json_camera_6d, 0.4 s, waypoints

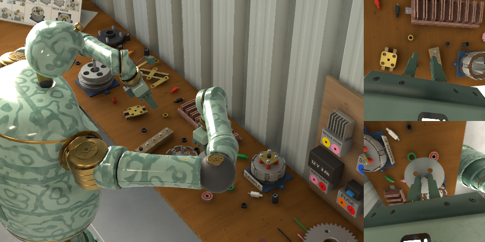R 91 105 1743, 4 76 65, -75 45 -48, 16. L -102 -62 1976, 45 59 68, 39 56 -74, 30. Base. Camera 1363, -4 -76 -65
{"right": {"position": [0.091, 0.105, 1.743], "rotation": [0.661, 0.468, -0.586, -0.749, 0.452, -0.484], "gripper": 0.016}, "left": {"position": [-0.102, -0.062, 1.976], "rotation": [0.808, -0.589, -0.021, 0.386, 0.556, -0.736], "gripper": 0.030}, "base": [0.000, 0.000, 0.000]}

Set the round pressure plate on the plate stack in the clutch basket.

{"right": {"position": [0.000, 0.060, 1.817], "rotation": [0.567, 0.527, -0.633, -0.823, 0.384, -0.418], "gripper": 0.010}, "left": {"position": [-0.200, -0.113, 2.078], "rotation": [0.840, -0.465, 0.279, 0.516, 0.530, -0.673], "gripper": 0.030}, "base": [0.000, 0.000, 0.000]}
